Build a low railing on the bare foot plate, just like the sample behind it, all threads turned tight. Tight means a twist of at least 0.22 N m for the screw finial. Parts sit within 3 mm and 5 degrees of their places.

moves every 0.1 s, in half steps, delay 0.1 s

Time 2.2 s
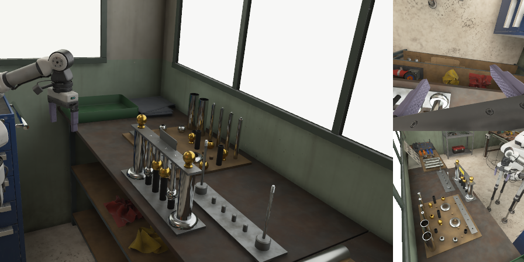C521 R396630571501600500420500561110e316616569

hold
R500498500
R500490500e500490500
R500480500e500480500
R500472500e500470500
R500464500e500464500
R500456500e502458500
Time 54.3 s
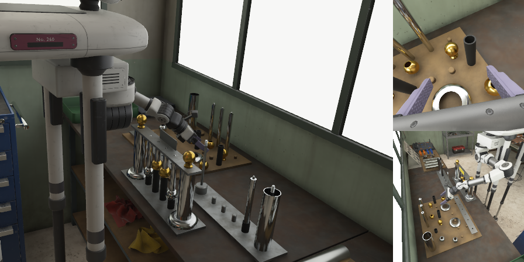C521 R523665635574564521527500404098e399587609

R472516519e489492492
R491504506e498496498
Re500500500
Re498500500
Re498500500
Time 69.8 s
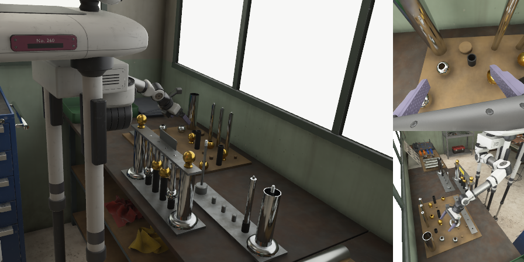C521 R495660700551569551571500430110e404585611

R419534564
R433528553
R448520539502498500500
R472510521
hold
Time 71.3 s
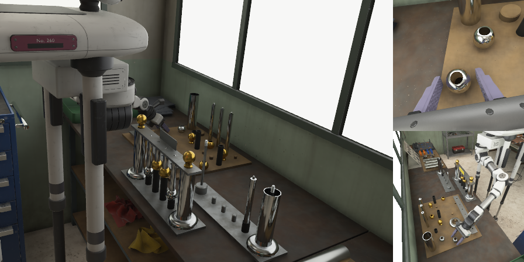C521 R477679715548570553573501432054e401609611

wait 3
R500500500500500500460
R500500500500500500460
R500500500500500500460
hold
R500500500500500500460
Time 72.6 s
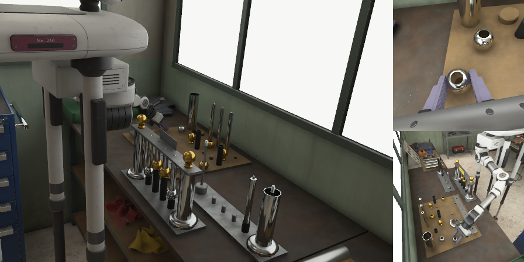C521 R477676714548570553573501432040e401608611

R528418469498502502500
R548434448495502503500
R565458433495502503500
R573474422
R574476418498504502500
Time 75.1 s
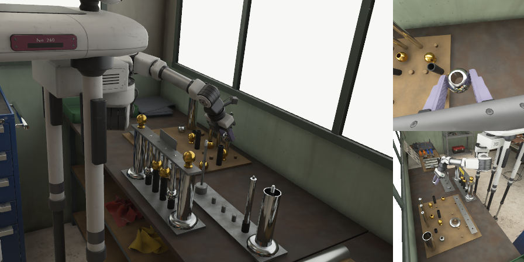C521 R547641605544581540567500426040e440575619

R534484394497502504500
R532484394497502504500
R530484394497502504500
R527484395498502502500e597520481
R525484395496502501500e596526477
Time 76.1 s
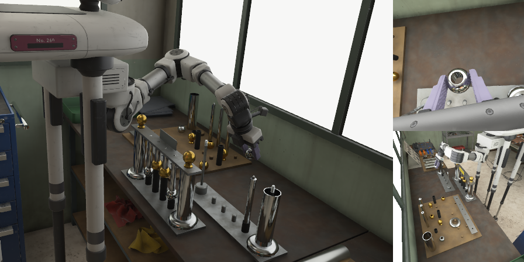C521 R562632545540585534565500424040e490572605

R513484395497502504500
R510486400497502504500
R509488418498502502500
R505490438498502502500
R502494466
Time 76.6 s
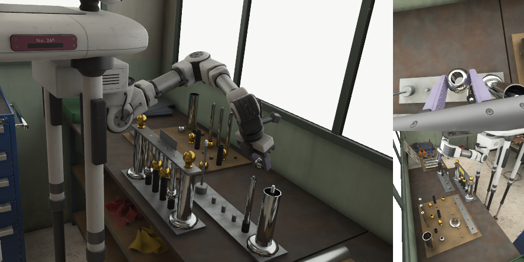C521 R565628519539587531563499423040e510570587

hold
hold
hold
hold
R482512485
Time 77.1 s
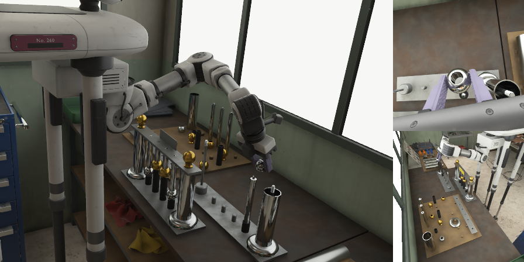C521 R565628517538587531563499423040e512569584

R468524474
R473524479
R489518492
R495510495500500500500
R493506493502500498500
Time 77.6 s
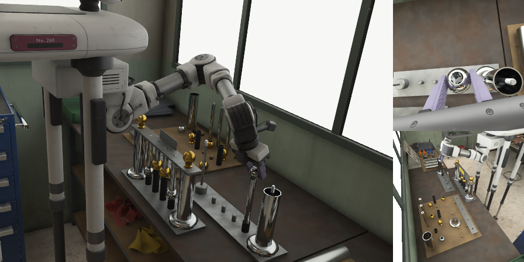C521 R560633513539587531563499423040e514571582

R493502495510500488500
R496502497518500477500
R498504500523500472500
R500506500523500472500
R500504500515500482500
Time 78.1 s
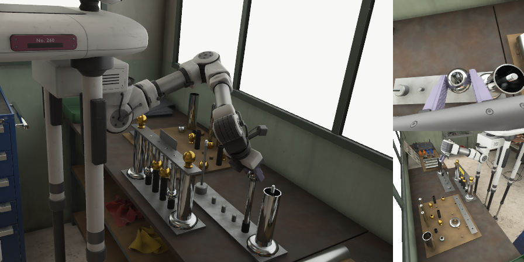C521 R559634512552575542563499422040e517567576

hold
hold
hold
R500544500
R500588500
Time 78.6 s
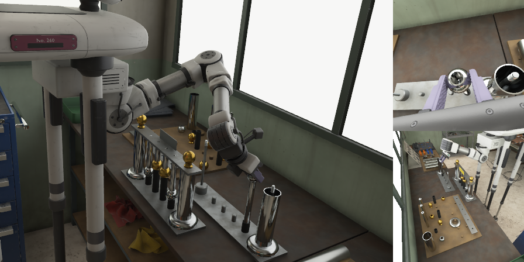C521 R559635512556570545563499422040e518566572

R502610500
R500610500
R498602500
R498592500
R500570500
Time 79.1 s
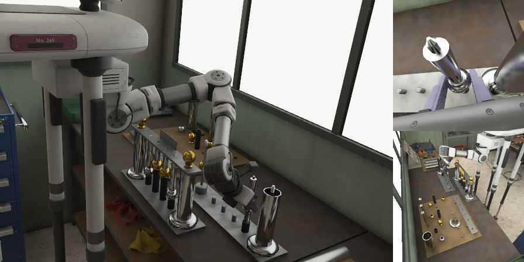C521 R559663512556570545563500422040e526581568

R500550500
R500524498
R500508500
hold
hold
R500504500500500500513
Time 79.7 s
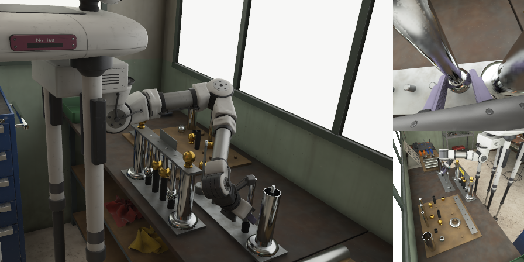C521 R559671512556570545563500422040e528588566

hold
hold
hold
hold
hold
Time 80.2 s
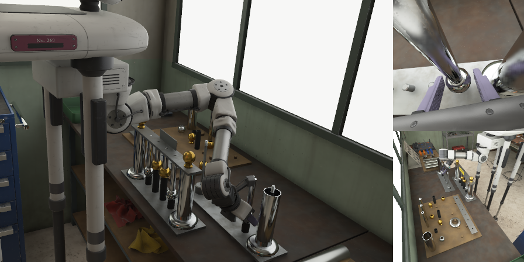C521 R559672512556569545563500422053e528588566

R500480500
R500446500
R500416500
R500400500
R502396500e474434518
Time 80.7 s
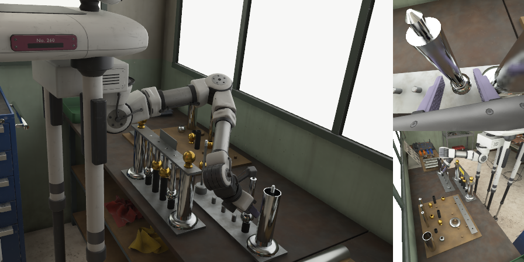C521 R559662512556570545563499422053e526582568

R500396500e471432515
R500394502500500500500
R500394500
R500400500
R500408500
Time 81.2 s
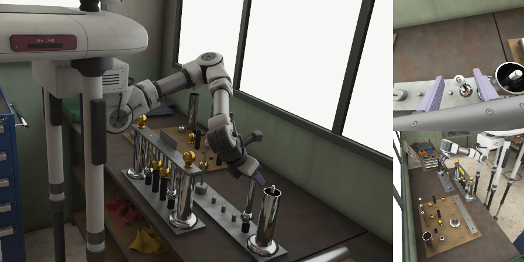C521 R559634512556570545563499422053e518566572

R500432500
R502468500
R502494500
hold
hold
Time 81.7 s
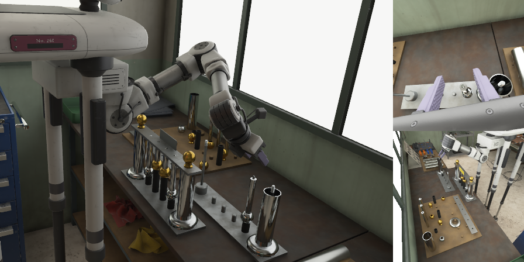C521 R559619512556570545563499422053e514559574

B500502500
B500506500
B501513499
B501520499
B502526499
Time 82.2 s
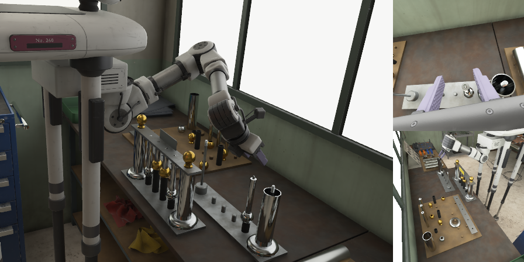C521 R558620513556570545563499422053e512559575

B502532499
B502536498
B502539498
B503540498
B503541498
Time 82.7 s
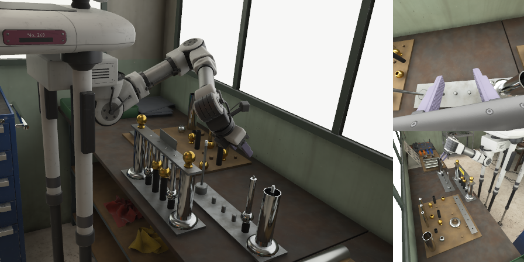C521 R548619527556570544563499422053e503559589

B503540498
B502539499
B502536499
B502531499
B502526499
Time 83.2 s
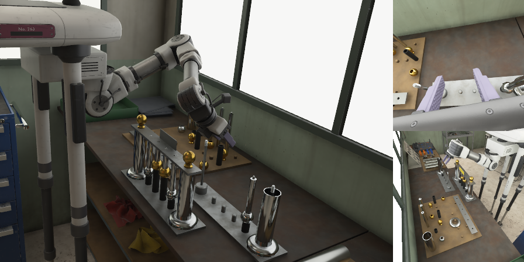C521 R536619543556570544562499422053e492559606

B501520499
B500513499
B500506499
hold
hold
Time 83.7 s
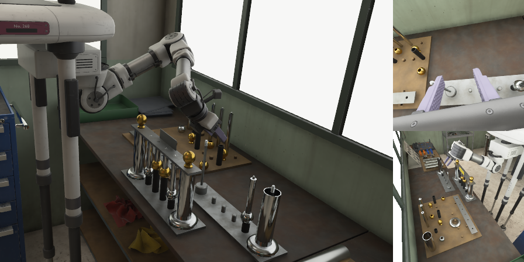C521 R531619551557570544562499421053e487559613

hold
hold
R508504536497502504491
R515508572495506507500
R521508595492508509500e448550608
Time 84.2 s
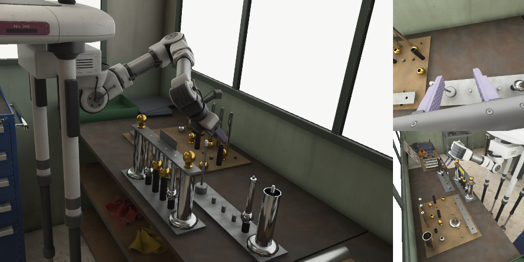C521 R532620552556571543561499421053e485559616

R520508599492510511500e439560609
R522510602492510511500e427548598
R522510602494510511500
R522510602494510511500
R522510602492510513500
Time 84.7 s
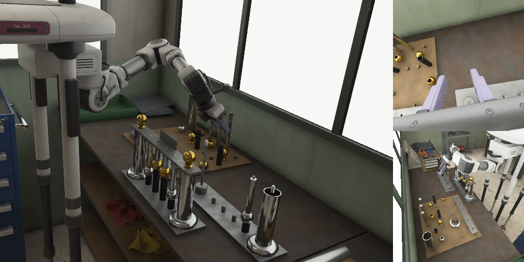C521 R538622579552578533554500416044e468571642

R522510604492510513500
R522508604494510511500
R522508602494510511500
R522510602494510513500
R522510602494510513500
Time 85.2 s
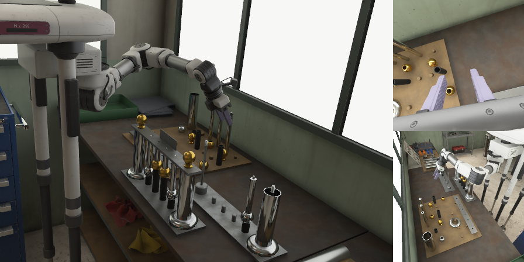C521 R544625607546586524546500411044e450579654

R522508602494510511500
R522508604496510511500
R520510603496510513500
R520510603496510513500
R520508601496510511500
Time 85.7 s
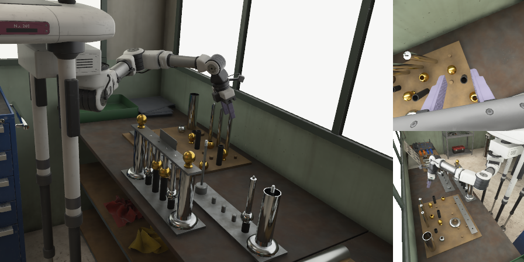C521 R550627634537592515538500408044e443584658

R520508599496510511500
R519508595496508511500
R518506581498508510500
R513504561499506508500
R508502534
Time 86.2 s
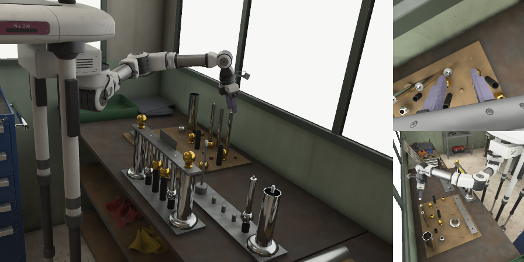C521 R555629660527596508530500405044e448587657

hold
R500500500502500500500
hold
R500504500
R500524500
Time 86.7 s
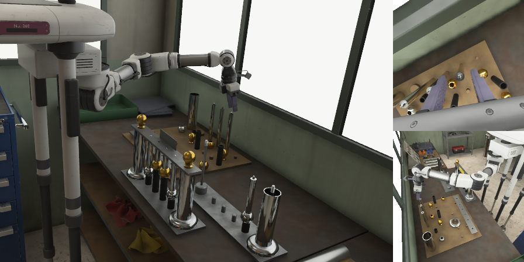C521 R555630664525596508529500404044e451587656

R500546498
R500554498
R500550500
R500540500
R500528500
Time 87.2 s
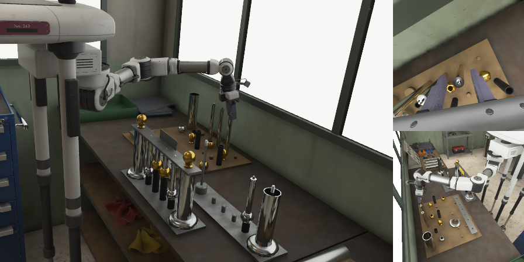C521 R556640664525596508529501404044e450592657

R500514500
R500506500
hold
hold
R500500500500500500460
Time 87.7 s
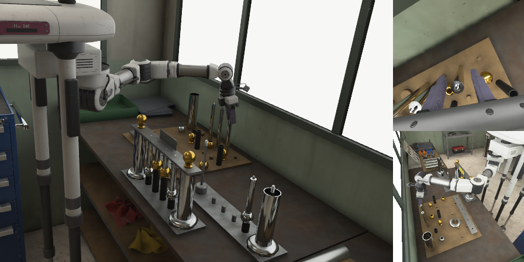C521 R556644664525596508529501404044e450594657

R500500500500500500460
R500500500500500500460
hold
R500500500500500500470
hold
R500496500
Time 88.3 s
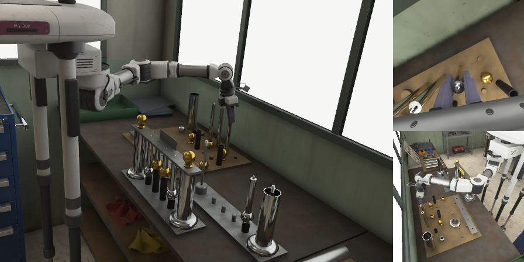C521 R556644664525596508529501404018e450594657

R500474500
R500448498
R500426480
R498416457e505464493
R499430429500498500500
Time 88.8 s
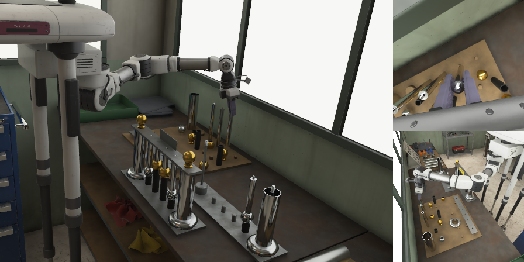C521 R556632661525596508529500404018e450589656

R501452407500496500500
R501470394
R497482392500498500500
R497492392500496500500
R500498390
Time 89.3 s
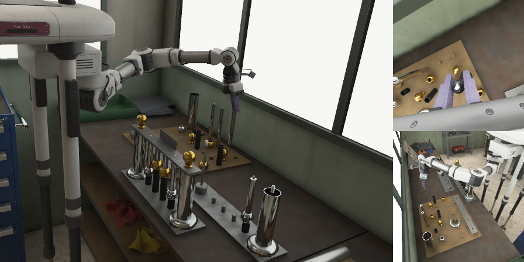C521 R555622635526596509532501405018e453582654

R500504390498498502500
R500508390498498500500
R500512390500496500500
R498512390
R498510390500498500500
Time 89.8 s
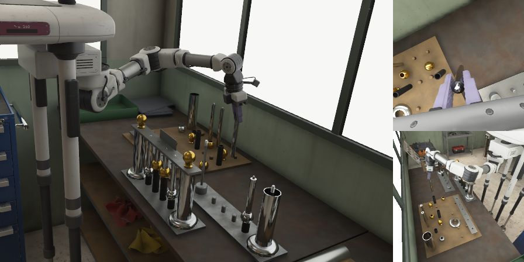C521 R555624606525596510535500406018e462579649

R499510392498498500500
R499510392498498500500e554500459
R500512390500496500500e557502454
R498512390
R498510390500498500500
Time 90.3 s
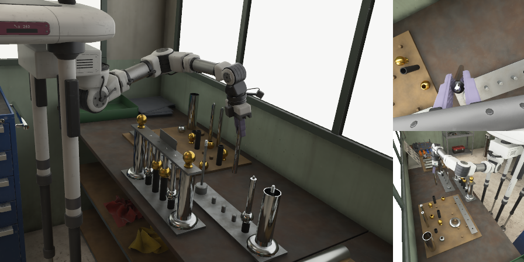C521 R555628577525596510537500407018e475578638

R500510390
R500510390500498500500
R498510390500496500500
R499510392
R499510396498498500500
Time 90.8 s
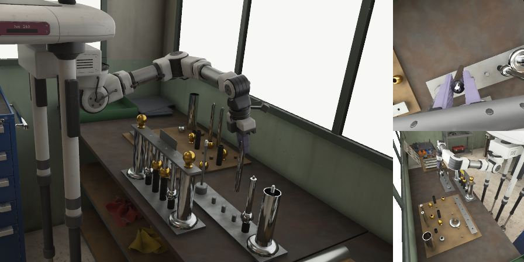C521 R554630547525596510539500408018e490577621

R500510402498498500500
R499508418500498500500
R499506439
R500502465
hold
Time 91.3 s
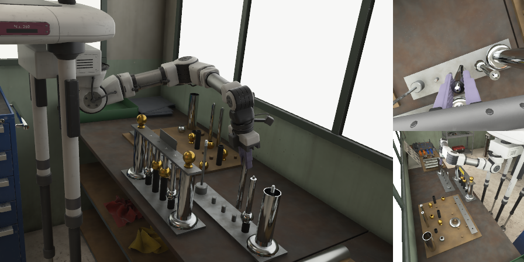C521 R554633526524596511541500409018e499577603

hold
hold
R491504496
R481510492
R483516493
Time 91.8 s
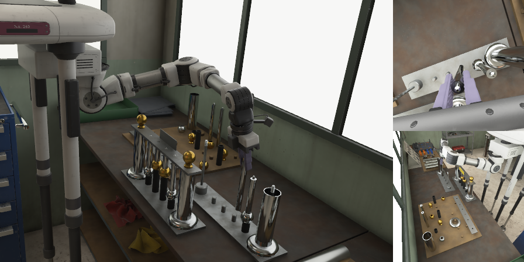C521 R553634525524596510541499409018e500577601

R491518496
R496522499
R498526500
R498530500
R500532500
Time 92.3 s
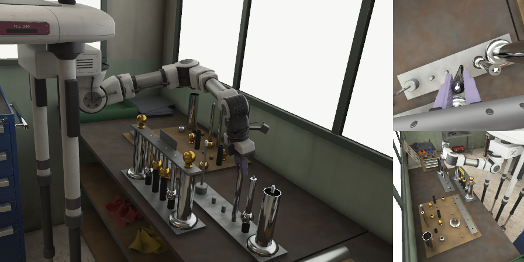C521 R551640524524596510541499409018e500580602

R500524500
R500516500
hold
hold
R500502500500498500526
hold
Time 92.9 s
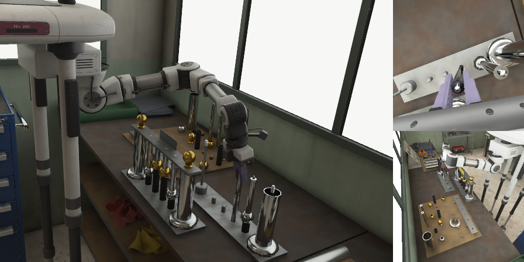C521 R551644524525596510541499409018e501582602

R500502500500500500500
hold
hold
hold
R500494500
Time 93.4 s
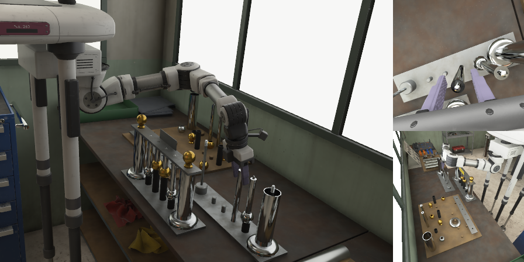C521 R551644524525596510541499409044e501582602

R500462500
R500428502
R499410516503504496500
R499412536504508491500
R498438567504508489500e467472557
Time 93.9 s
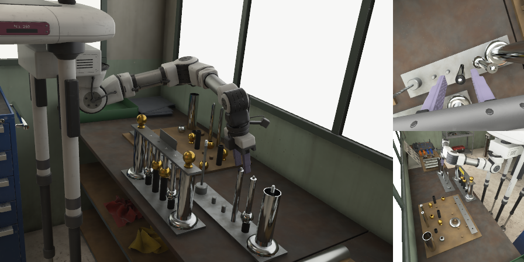C521 R551632525526596511540499408044e499576603

R496472589504508489500
R496506599504510487500
R496524601506512487500
R494534601506510487500
R494536599504510489500
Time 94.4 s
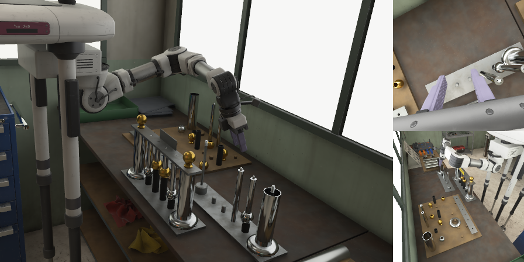C521 R550626547538592512531499405044e488572622

R494536599504510489500
R496534599504510487500
R494534599503510486500
R494536599503510486500
R494536599503510486500
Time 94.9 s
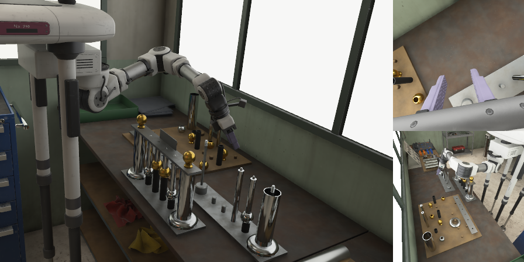C521 R549635574550586511522500403044e469578643

R494534599503510486500
R494534599503510486500
R496534599503510486500
R494534599503510486500
R494534599503510486500
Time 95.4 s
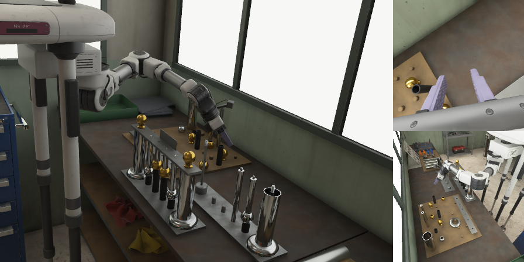C521 R547644600561579508513500401044e446587658

R495532595500510488500e415530521
R496530591500508488500e426524513
R496526577502508490500
R495522560501506492500
R498512534
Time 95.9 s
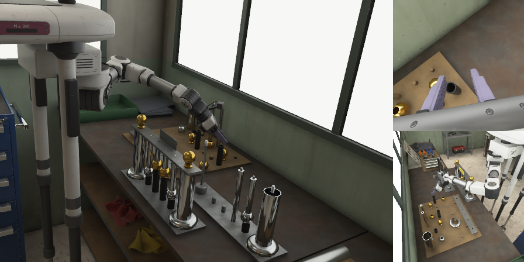C521 R546653625570572503504501400044e425595663

R498504512500500498500
hold
hold
R500526498
R500550498
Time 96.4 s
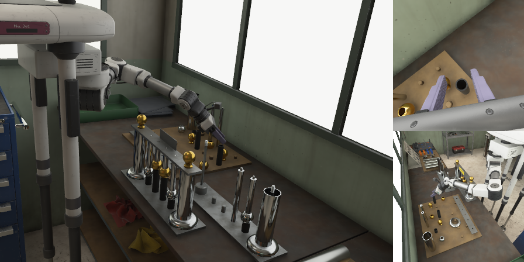C521 R546654629571570503503501400044e421597663

R500560500
R500552500e500536500
R500542500e500526500
R500530500e502522498
R500518500e500510500
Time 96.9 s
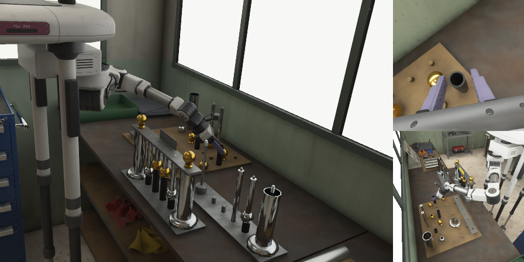C521 R546667629571570503503501400044e422606663

R500506500e500502500
hold
hold
R500500500500500500460
R500500500500500500460
R500500500500500500460
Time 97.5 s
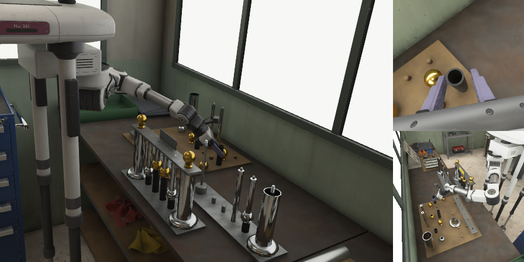C521 R546670629571570503503501400044e422608663

hold
hold
R500500500500500500469
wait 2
R500496500
R500476500
